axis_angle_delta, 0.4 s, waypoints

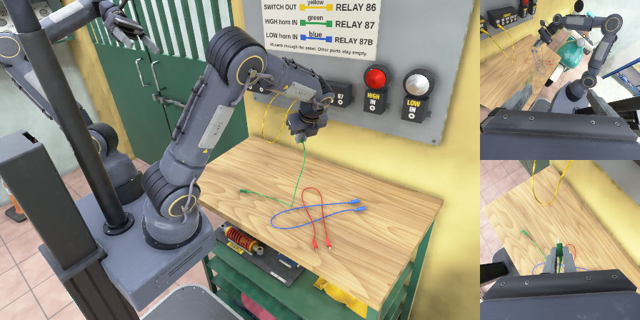R 523 -245 251, 25 43 -87, 86 -51 0, 11. L 296 175 566, 3 -82 -58, -85 -32 41, 110. Base. Camera -221 -779 783, 56 63 -54, 68 -72 -13

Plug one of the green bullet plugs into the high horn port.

right position: 3.9 -4.3 2.9; rotation: 0.00 0.00 -1.00 18.6; gripper: 0.0
left position: 0.0 0.0 0.0
base: 0.0 0.0 0.0
